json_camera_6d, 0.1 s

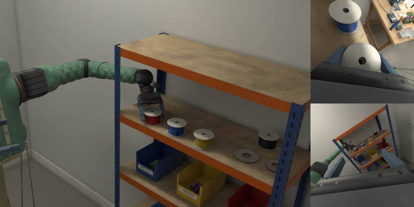R -451 95 1152, 80 -16 58, 54 60 -58, 110. L -8 67 1802, 22 93 -29, -93 12 -34, 92. Camera 867, 5 -90 -43
{"right": {"position": [-0.451, 0.095, 1.152], "rotation": [0.260, -0.782, -0.567, 0.543, 0.604, -0.583], "gripper": 0.110}, "left": {"position": [-0.008, 0.067, 1.802], "rotation": [0.285, -0.346, -0.894, -0.933, 0.116, -0.342], "gripper": 0.092}}

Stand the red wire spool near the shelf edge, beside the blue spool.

{"right": {"position": [-0.451, 0.096, 1.152], "rotation": [0.260, -0.781, -0.567, 0.544, 0.604, -0.583], "gripper": 0.110}, "left": {"position": [-0.007, 0.068, 1.802], "rotation": [0.288, -0.344, -0.894, -0.932, 0.116, -0.344], "gripper": 0.106}}
